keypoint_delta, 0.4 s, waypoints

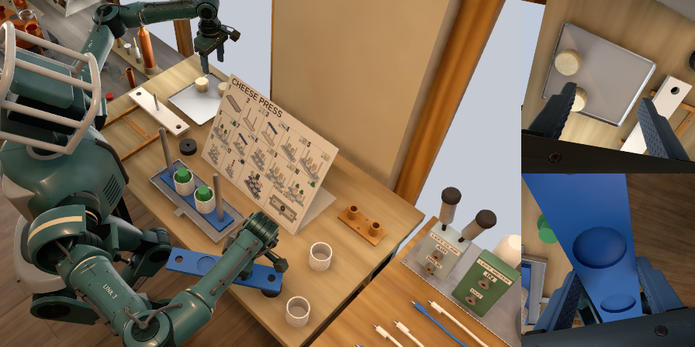R -70 1048 540, -34 94 6, -21 -1 -98, 58. L -153 1010 1253, 0 100 0, -58 0 -82, 64. Base. Camera 1213, 0 78 62, 100 0 0

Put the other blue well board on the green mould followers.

R446463569514500502494501528 L500500501500500498499501499 B500500500
